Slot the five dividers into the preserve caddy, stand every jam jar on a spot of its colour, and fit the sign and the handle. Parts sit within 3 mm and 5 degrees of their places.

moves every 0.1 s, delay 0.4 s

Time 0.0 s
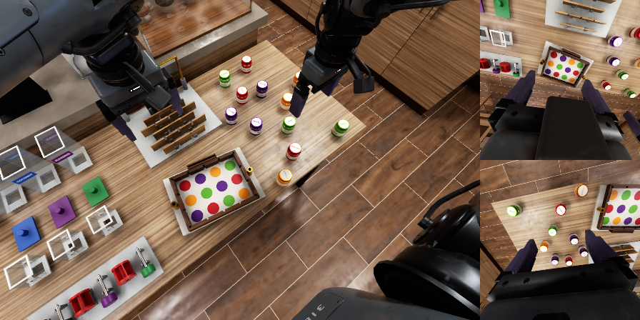C567 R544608335500600500421500439094e611521307 L460594311500600500579500561094e444519237

hold
R500498500 L500498500
R500494500e500494500 L500494500e500494500
R500488500e500487500 L500488500e500487500
R500482500e500482500 L500482501e500482500
R500478500e500479499 L500477500e501479500
R500475500e500478499 L500475500e502478499
R500477500e500479499 L500478500e501479500
R500480500e500480500 L500481500e500480500
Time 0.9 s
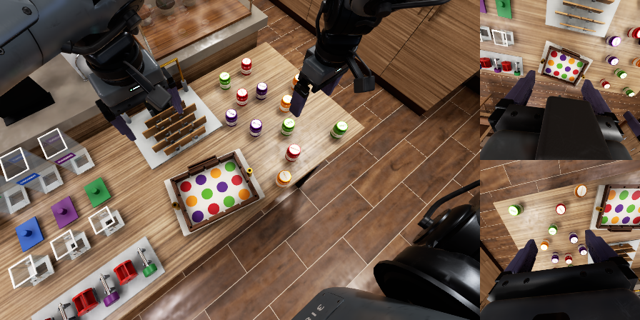C566 R543605338500600500420500440094e609520309 L458591314500600500580500561094e442518240

R500481500e500480501 L500481500e500481500
R500481500e500480500 L500480500e500480500
R500480500e500480500 L500480500e500480500
R500480500e500480500 L500480500e500480500
R500480500e500480500 L500480500e500480500
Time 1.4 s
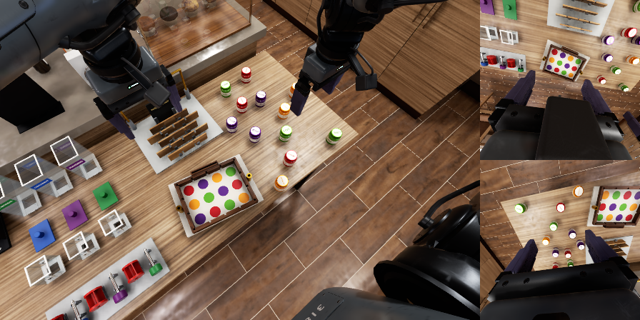C566 R542605335500600500420500440094e609521306 L457591312500600500580500560094e442519238

R500481500e500480500 L500481500e499481500
R500480500e500480500 L500480500e500480500
R500480500e500480500 L500480500e500480500
R500481501e500480501 L500480500e500480500
R500481500e500480501 L500481500e499480500
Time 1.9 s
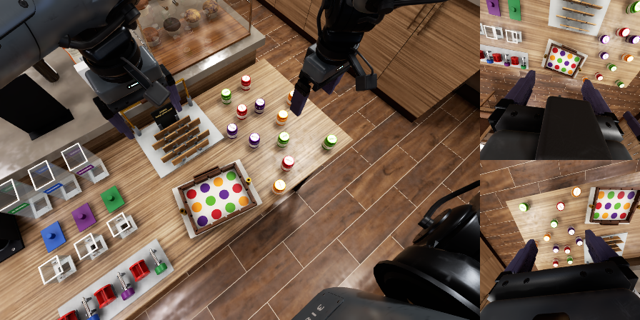C566 R536604332500600500421500439094e603519303 L452590308500600500579500561094e437518234

R500482500e500481501 L500483500e498481500
R500487500e500484502 L500488500e497484501
R500494500 L500494500
L500498500
hold
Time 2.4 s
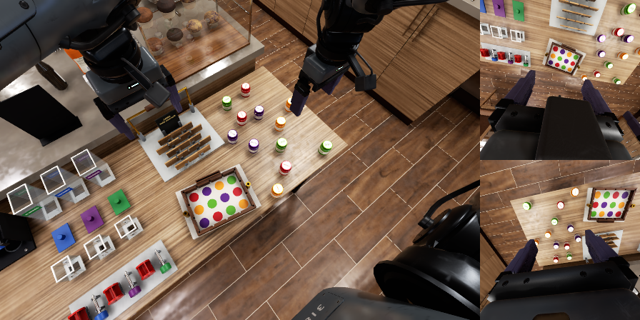C566 R542608333500600500419500441094e608523302 L457594311500600500581500559094e440521238

hold
hold
hold
B500499503
B499497511
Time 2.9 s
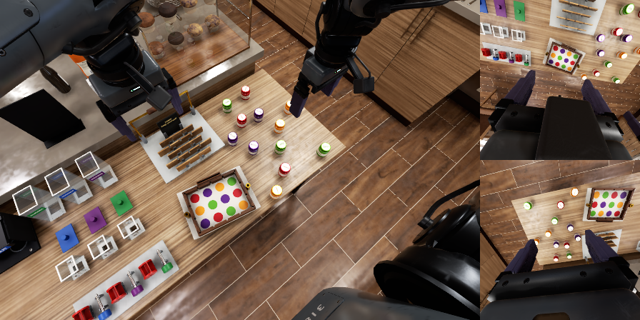C567 R542607334500600500420500440094e609521305 L457594311500600500580500560094e441519238

R500500500 B499495522
B498492533
B498490542
B497488551
B497486559
B497484566
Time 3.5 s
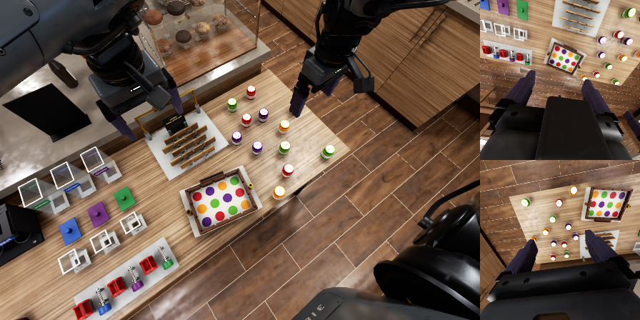C567 R541607335500600500421500439094e609521305 L456593311500600500579500561094e441519238

B497482570
B497482574
B497482576
B496481577
B496481575
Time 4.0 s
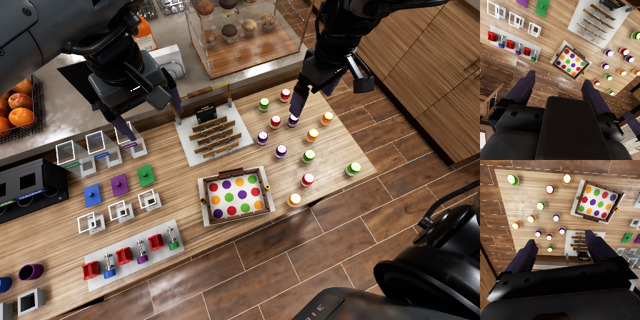C566 R538608337500600500422500438094e607521307 L454594312500600500578500562094e439520240

B497482573
B497484569
B497485563
B497487555
B498488547
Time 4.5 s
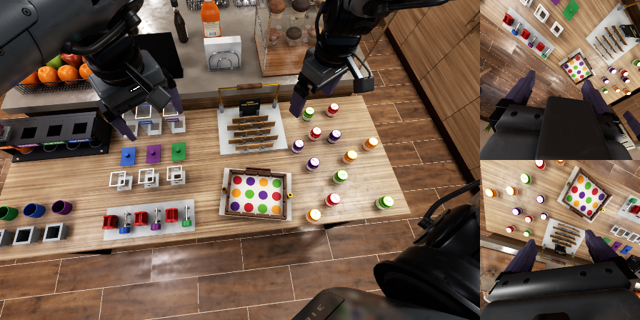C566 R540608336500600500422500438094e609521306 L456594311500600500578500562094e441520239

B498491539
B498493529
B499496518
B500498507
hold
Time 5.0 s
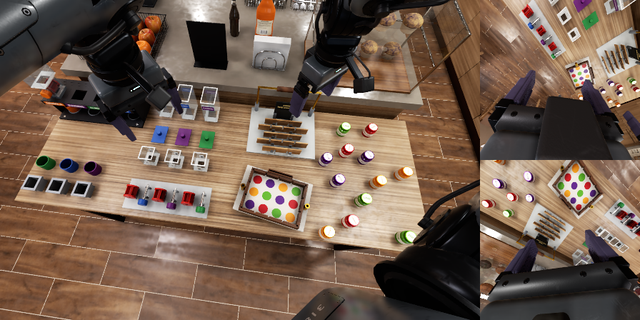C566 R548608333500600500420500440094e614521305 L463594310500600500580500560094e446519237

hold
hold
hold
hold
R501500502
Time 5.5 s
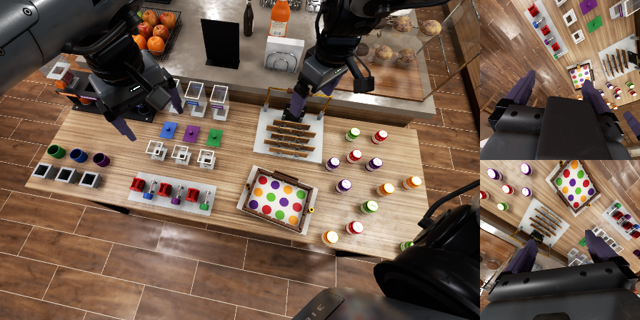C566 R544606334500600500420500440094e610520305 L459592312500600500580500560094e442518238

R504501504500501501500
R507502507500502502500
R509503509501502502500e510504496
R512504512501502503500e511504494
R515505514501502503500e515509495
R517507515501502504500e517513495
R519510516501503505500e518514494
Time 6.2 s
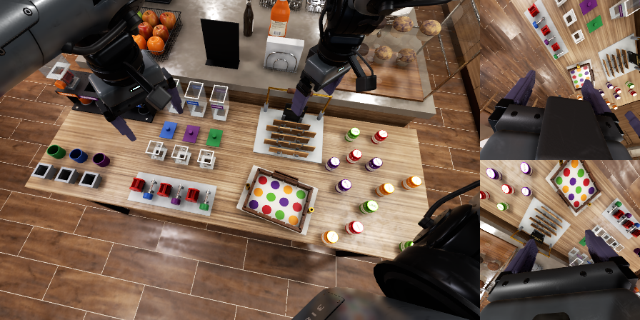C566 R545607336498600500419499442094e612521305 L459592311500600500580500560094e442518238

R521514517501503505500e518517494
R522517517501503505500e518520495
R522521515500502505500e518524496
R521526514500501505500e516526497
R519531512500501504500e515529498
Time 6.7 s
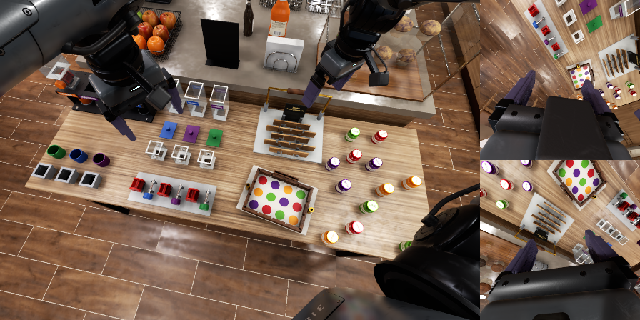C566 R553610343492600502417494445094e620527301 L459592312500600500580500560094e442518238

R517534509500500504500e513531499
R513538507500498504500e511532500
R509541505499497504500e508534502
R504544502499496503500e504535504
R500546500500494502500e500535506
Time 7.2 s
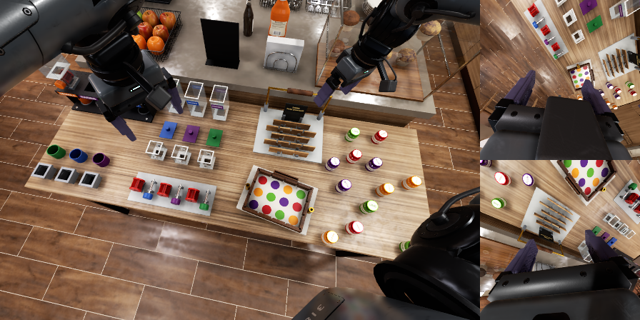C566 R563628355482598502416485447094e628545303 L456597314500600500580500561094e440523240

R496546498499492501500e496533509
R491545497499491501500
R489546494500489500500
R487543494501488498500e487527513
R485539496501488497500e483520515
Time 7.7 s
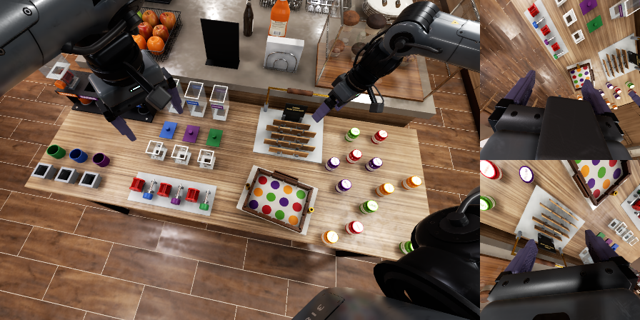C566 R570645354475597499420479443094e634560301 L459592312500600500580500560094e442518238

R483536498502486497500e480519516
R484533496502485496500e479516516
R487530497502485496500e479512515
R488524501503486496500e479510514
R491520502503487495500e479509513
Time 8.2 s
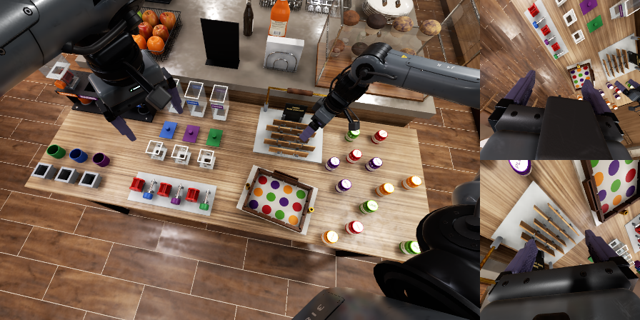C566 R561674355476597494434479428094e624580312 L456597314500600500580500561094e440523240

R492517503504487495500e481505512
R494514505504488495500e482502511
R496510507504489495500e483501510
R497508507504490495500e484501509
R498506506503492496500e488499507
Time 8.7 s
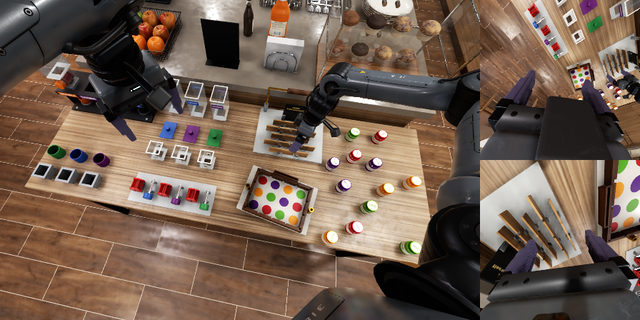C566 R556687351487599493457487411094e615582316 L459592311500600500580500560094e442518238

R498504506502494497500e489499506
R499502505502495497500e492499504
R499501503502497498500e496499502
R500501501501498499500
hold
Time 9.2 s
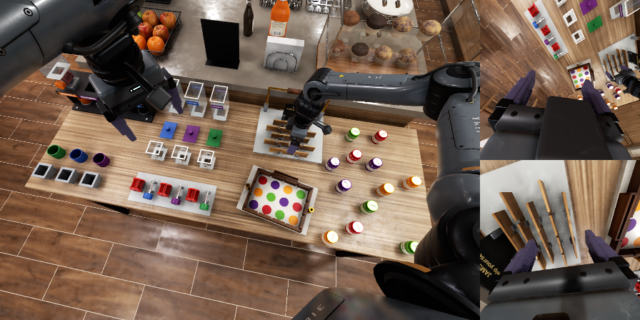C566 R554692355496600497474496403094e606583321 L459592311500600500580500560094e442518238

hold
R500500500500501500460
R500500500500501500460
R500500500500500500460
hold
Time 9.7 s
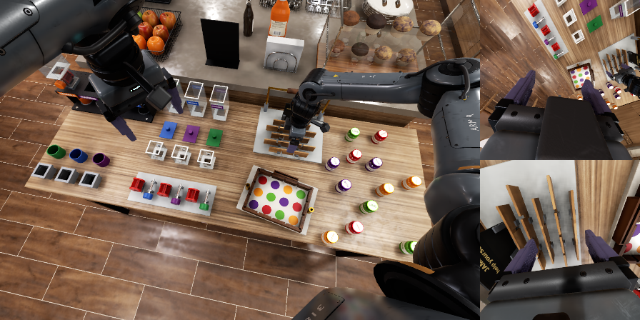C566 R553693356500600500481500402094e604582322 L459592312500600500580500560094e442518238

hold
R500500500500500500460
R500500500500500500460
R500500500500500500462
hold
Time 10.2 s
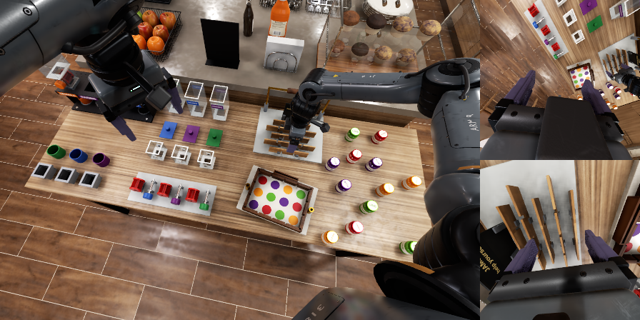C566 R553693356500600500480500402093e604582322 L459592312500600500580500560094e442518238

hold
hold
hold
hold
hold
hold
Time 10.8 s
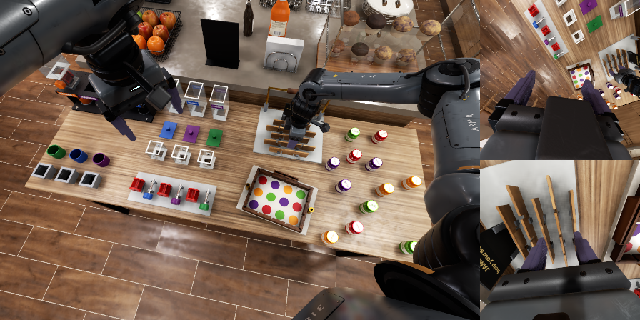C566 R553693356500600500480500402054e604582322 L459592312500600500580500560094e442518238

hold
R500506500
R500513500
R500517500
R500518500
R500516500500499500500
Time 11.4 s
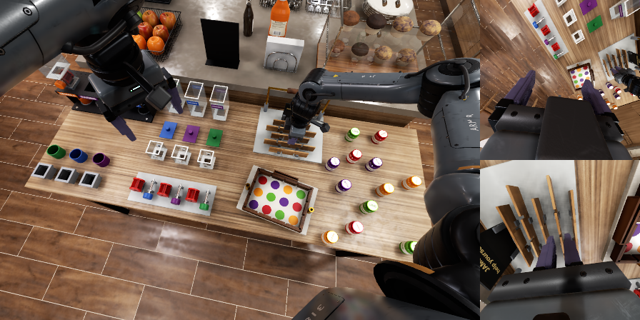C566 R553693356500600500480500402019e604582322 L459592312500600500580500560094e442518238

R500513499
hold
R500502500
hold
hold
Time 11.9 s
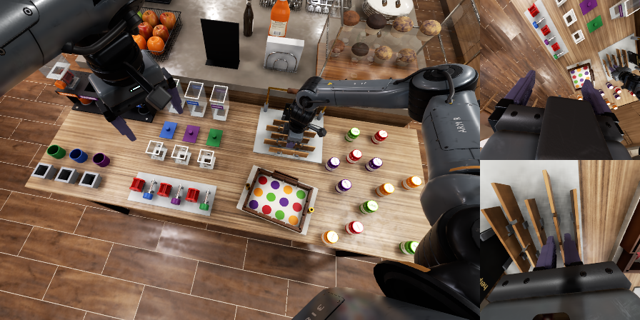C566 R553702356500600500481500402019e601587323 L459592311500600500580500560094e442518238

R500500500500500500481
hold
hold
hold
hold
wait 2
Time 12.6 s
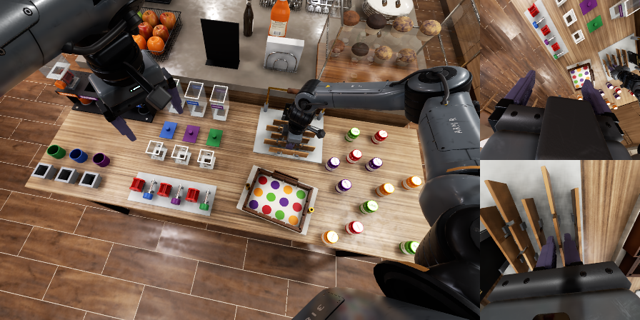C566 R553704356500600500481500402019e600587323 L459592312500600500580500560094e442518238

hold
R500488500
R500476500
R500468498500501500500
R498466493
R495472483500502500500e512486497
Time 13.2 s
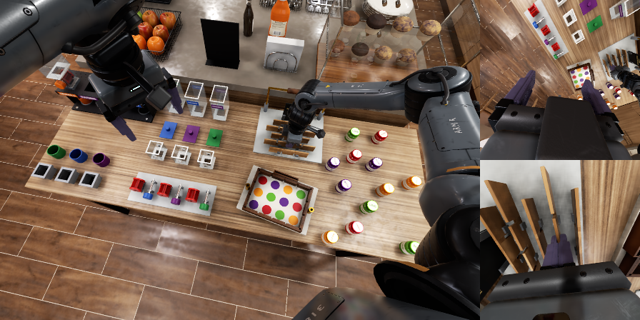C566 R553704356500600500481500402004e600587323 L459592312500600500580500560094e442518238

R491481471500503500500e510490497
R489490459499504500500e507496497
R487496452499504500500
R486500449500504500500
R485502449500504500500
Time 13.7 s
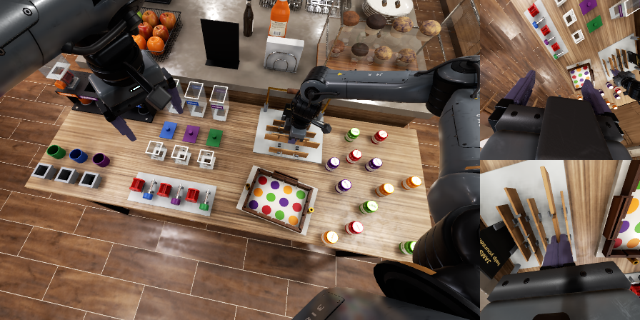C566 R551687351500600501479501402004e607580321 L459592312500600500580500560094e442518238

R485502449499504500500
R485502449499504500500
R485502449500504500500
R486504450500504500500e479512507
R487508456499504500500
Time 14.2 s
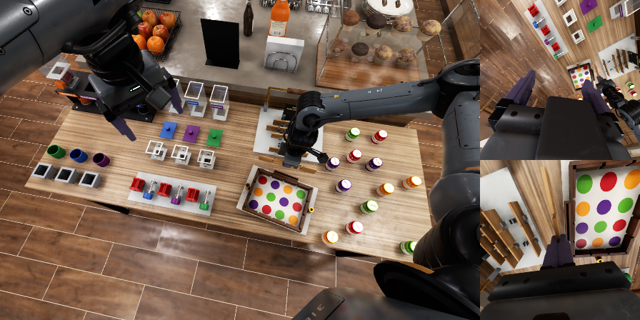C566 R544685324500600500471500404004e609581320 L459592311500600500580500560094e442518238

R489511464499504500500
R494513477
R498513490500501500500
R500508498
hold
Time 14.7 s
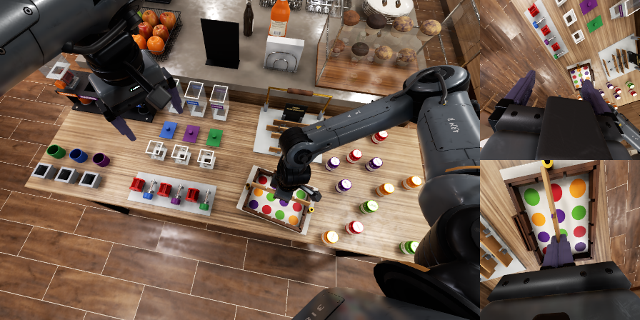C566 R533693301500600500465500406004e596592327 L456597314500600500580500561094e440523240

R500500500
R500500500
hold
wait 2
R500501500
R500503500
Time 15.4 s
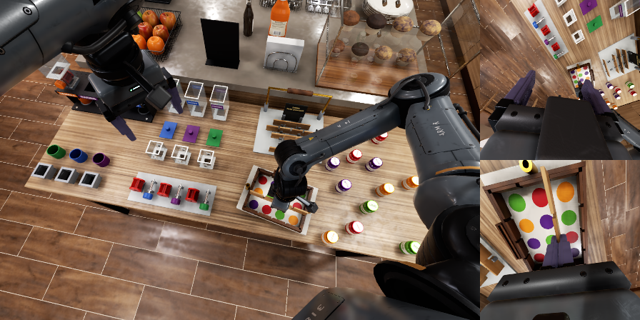C566 R532697296500600500463500407004e592597327 L456597314500600500580500561094e440523240

R500505500
R500506500
R500505500
R500503500
R500502501
R500502501
R500502500
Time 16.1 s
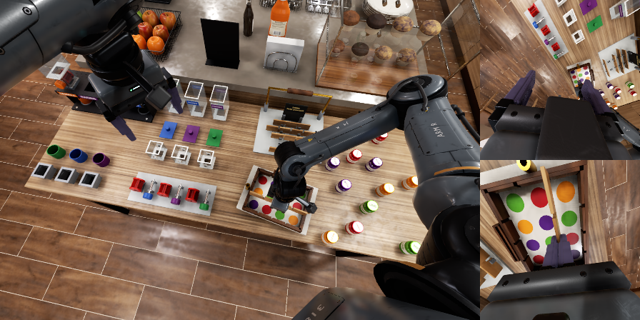C566 R532699296500600500463500407004e592598327 L456597314500600500580500561094e440523240

R500503500
R500504500
R500505499
R501506499
R501506500
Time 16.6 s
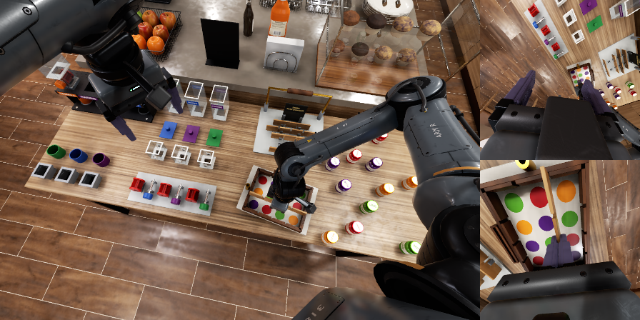C566 R532701296500600500463500407004e592599326 L456597314500600500580500561094e440523240

R500505501
R500505500
R500505500
R500505500
R500505500
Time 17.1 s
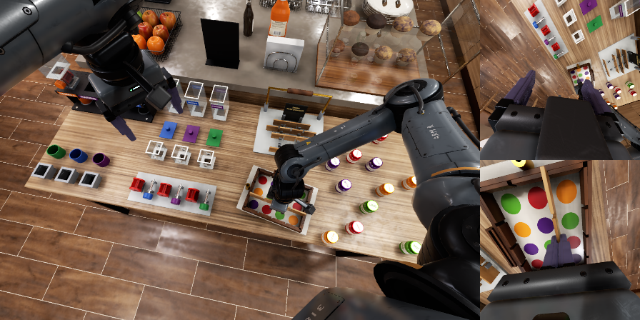C566 R532704296500600500463500407004e592600326 L456597314500600500580500561094e440523240

R500504500
hold
hold
R500500500
hold
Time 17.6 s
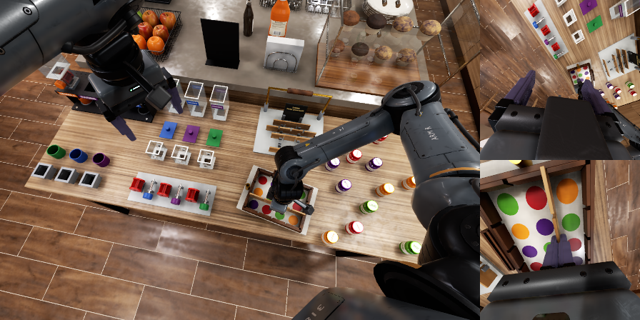C566 R532706296500600500463500407004e591601326 L456597314500600500580500561094e440523240

hold
hold
R500500500500500500515
hold
hold
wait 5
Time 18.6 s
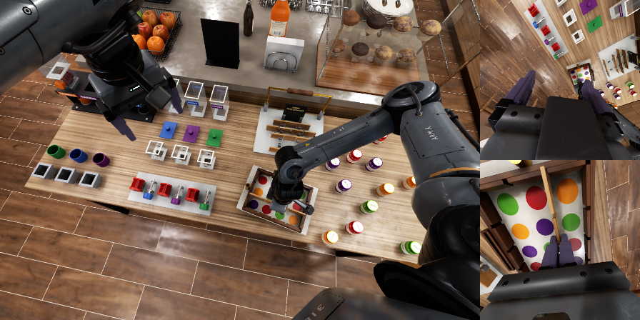C566 R532706296500600500463500407015e591601326 L456597314500600500580500561094e440523240

R500492500
R500482500
R500472502
R501467505500499500500
R504472515500498500500
R507481526500498500500
R510490537500498500500
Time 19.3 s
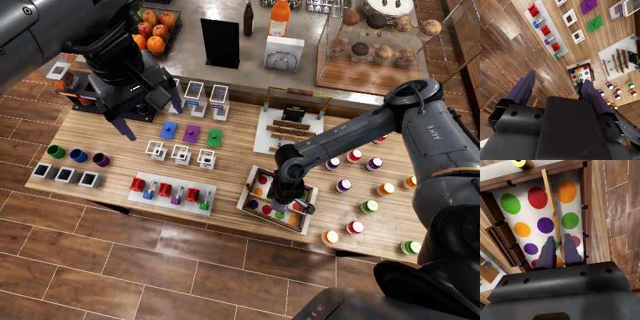C566 R532702296500600500463500407019e592600326 L456597314500600500580500561094e440523240

R512496544500497500500
R512500547500497500500
R512502548500497500500e511489497
R512503548500497500500e506490499
R513503548501497500500
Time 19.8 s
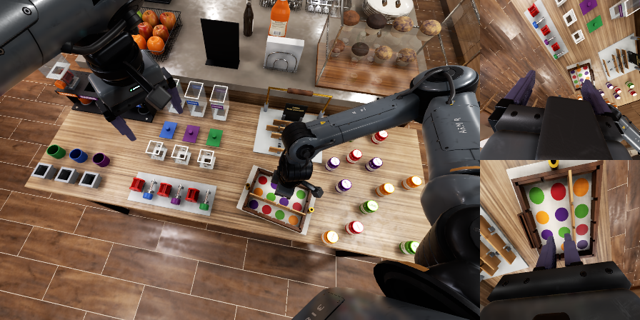C566 R535690307500600500466500406019e600591326 L456597314500600500580500561094e440523240

R513503548501497500500
R513503548500497500500
R513503548500497500500
R512503548500497500500
R512503548501497500500
